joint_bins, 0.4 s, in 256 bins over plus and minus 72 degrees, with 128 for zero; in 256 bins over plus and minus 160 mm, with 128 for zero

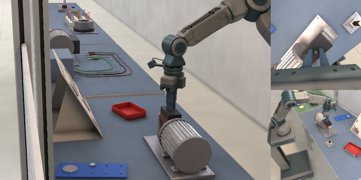R joints 55 43 64 101 -43 64 -124, 555 -91 1013, 0 1 -100, -53 -85 -1, 19. Torso joints 550. Base. Camera 810 1425 1570, -8 -95 -31, -100 7 3

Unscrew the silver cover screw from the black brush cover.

118 118 109 128 144 120 203 43 129 128 128 128
